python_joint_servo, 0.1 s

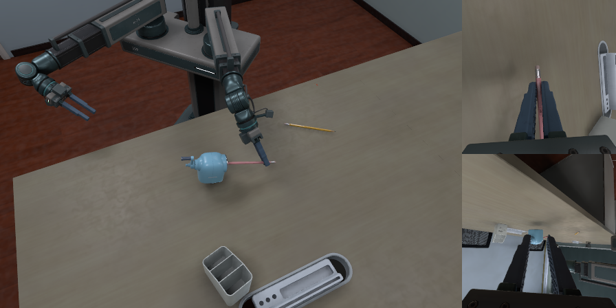R joints 13 80 80 61 -103 -97, 588 -90 139, -3 88 -48, -100 -3 0, 26. L joints 34 17 17 -24 -58 -69, 466 554 67, 24 58 -78, 58 56 59, 7. Torso joints 591. Camera 1070 695 958, -53 -24 -81, -42 91 0
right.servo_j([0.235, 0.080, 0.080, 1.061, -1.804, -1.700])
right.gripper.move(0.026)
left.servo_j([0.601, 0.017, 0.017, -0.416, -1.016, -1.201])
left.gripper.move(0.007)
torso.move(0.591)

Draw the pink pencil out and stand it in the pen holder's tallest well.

left.servo_j([0.601, 0.017, 0.017, -0.415, -1.016, -1.201])
left.gripper.move(0.000)
